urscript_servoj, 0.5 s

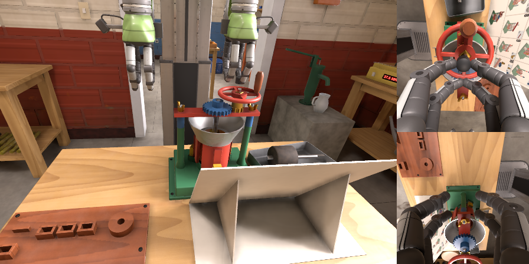R joints -6 -7 88 32 118 150 -56, 527 -155 336, 0 0 -100, -100 0 0, 40, tips 19 -28 147, 18 28 147, -18 28 147, -18 -28 146. L joints -14 -3 84 35 110 159 -55, 521 85 350, 0 0 -100, 100 1 0, 18, tips 19 18 146, 18 -16 146, -18 -5 146, -18 6 146. Torso joints 798. Base. Camera 1051 -90 490, -85 14 -50, 13 99 5
servoj([-0.0979, -0.1145, 1.5431, 0.5541, 2.0593, 2.6176, -0.9849]) # right
rq_move(173) # right
set_thumb([0.019, -0.028, 0.147]) # right
set_index([0.018, 0.028, 0.147]) # right
set_middle([-0.018, 0.028, 0.147]) # right
set_ring([-0.018, -0.028, 0.146]) # right
servoj([-0.2515, -0.0436, 1.4661, 0.6154, 1.9229, 2.7778, -0.9591]) # left
rq_move(218) # left
set_thumb([0.019, 0.018, 0.146]) # left
set_index([0.018, -0.016, 0.146]) # left
set_middle([-0.018, -0.005, 0.146]) # left
set_ring([-0.018, 0.006, 0.146]) # left
set_torso([0.798])
set_base([0.000, 0.000, 0.0000])

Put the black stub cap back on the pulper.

servoj([-0.0976, -0.1122, 1.5419, 0.5521, 2.0594, 2.6178, -0.9853]) # right
servoj([-0.2455, -0.0320, 1.4504, 0.6214, 1.9298, 2.7672, -0.9568]) # left
rq_move(248) # left
set_thumb([0.019, 0.004, 0.141]) # left
set_index([0.018, 0.003, 0.138]) # left
set_middle([-0.018, 0.013, 0.136]) # left
set_ring([-0.018, -0.012, 0.137]) # left
set_base([0.000, 0.000, -0.0001])
